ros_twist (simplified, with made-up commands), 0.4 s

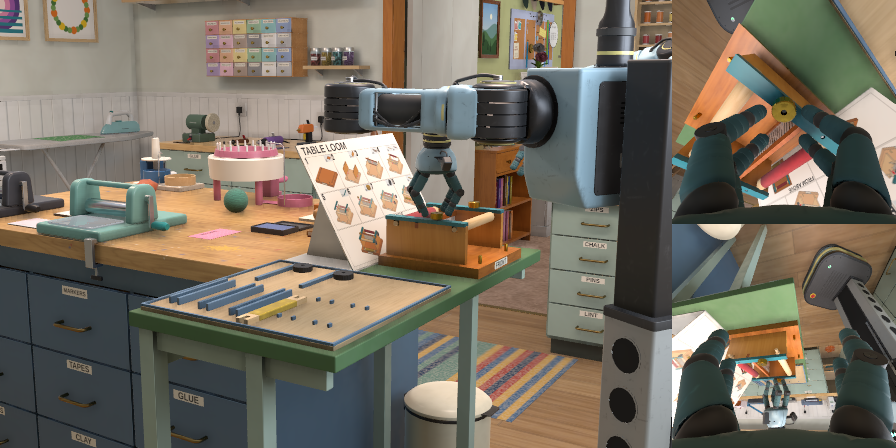R 521 -261 188, -14 46 -88, -95 -30 0, 112, tips 19 -66 131, 19 66 131, -19 66 131, -19 -66 131. L 447 98 135, 7 -3 -100, 33 94 -1, 35, tips 19 26 131, 19 -26 131, -19 -25 131, -19 25 131. Base. Camera -1029 1111 435, 87 -46 -18, -46 -89 0

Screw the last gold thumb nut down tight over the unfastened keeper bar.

right_twist: {linear: {x: 0.000, y: 0.000, z: 0.000}, angular: {x: 0.00, y: 0.00, z: 0.00}}
right_gripper: {position: 0.112}
right_thumb: {thumb_x: 0.000, thumb_y: 0.000, thumb_z: 0.000}
right_index: {index_x: 0.000, index_y: 0.000, index_z: 0.000}
right_middle: {middle_x: 0.000, middle_y: 0.000, middle_z: 0.000}
right_ring: {ring_x: 0.000, ring_y: 0.000, ring_z: 0.000}
left_twist: {linear: {x: 0.001, y: 0.009, z: -0.005}, angular: {x: 0.00, y: -0.01, z: 0.54}}
left_gripper: {position: 0.006}
left_thumb: {thumb_x: 0.000, thumb_y: -0.027, thumb_z: 0.000}
left_index: {index_x: 0.000, index_y: 0.027, index_z: 0.000}
left_middle: {middle_x: 0.000, middle_y: 0.026, middle_z: 0.002}
left_ring: {ring_x: 0.000, ring_y: -0.026, ring_z: 0.001}
cmd_vel: {linear: {x: 0.000, y: 0.000}, angular: {z: 0.000}}
